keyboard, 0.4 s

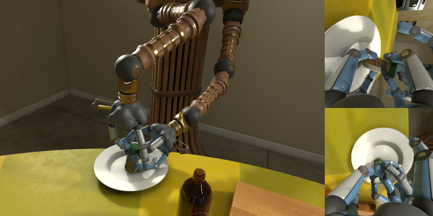R -86 506 689, 0 100 0, 80 0 60, 0, tips 0 0 170, 116 0 177, 13 -18 155, -115 0 177. L -65 553 687, -74 33 -58, 28 -64 -72, 42, tips 0 32 177, 28 8 175, -12 -30 174, -30 -10 175. Camera 614, 3 45 89, 100 -7 0

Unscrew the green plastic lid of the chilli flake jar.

R> a8 r13 s2 z18 thumb 0 -52 22 index 21 0 -14 middle 8 56 30 ring -19 0 -11 L> d1 x14 thumb 0 17 12 index 22 -2 19 middle 2 -22 18 ring -21 6 17
